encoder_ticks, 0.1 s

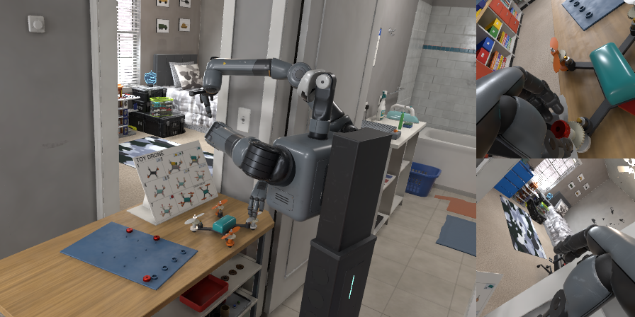R joints 142 21 -134 58 -75 70 -110, 685 -27 470, 24 -36 -90, 86 -36 37, 96, tips 17 -13 122, 29 106 123, 6 107 125, -18 107 121. L joints 95 9 -105 76 -66 93 20, 355 -59 87, 2 0 -100, 52 -85 1, 32, tips 17 -22 123, 26 -71 124, 6 -71 124, -13 -40 67. Torso joints 634. Base. Camera -689 1024 828, 70 -64 -32, -65 -75 8
3659,2291,529,2711,1189,2848,796,96,17,-13,122,29,106,123,6,107,125,-18,107,121,3124,2153,851,2907,1293,3109,2271,32,17,-22,123,26,-71,124,6,-71,124,-13,-40,67,634,0,0,2048

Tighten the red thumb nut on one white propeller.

3658,2290,528,2711,1189,2848,797,96,17,-13,122,29,106,124,6,107,125,-18,107,121,3079,2218,861,2910,1384,3042,2466,32,17,-23,123,26,-71,124,6,-72,124,-13,-40,67,635,0,0,2048
